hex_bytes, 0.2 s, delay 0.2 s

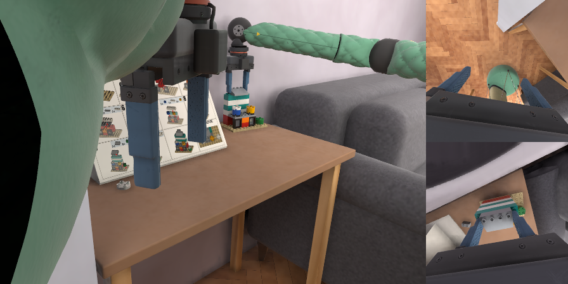R 97 231 1254, 1 100 -1, 85 0 52, 62. L -33 118 310, 1 100 0, 30 0 95, 110. Base. Camera 1113, 1 34 94, 100 -3 0

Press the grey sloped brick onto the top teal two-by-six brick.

7FA8027FD8008008004BD7FC7FE7FF800800800000800800800
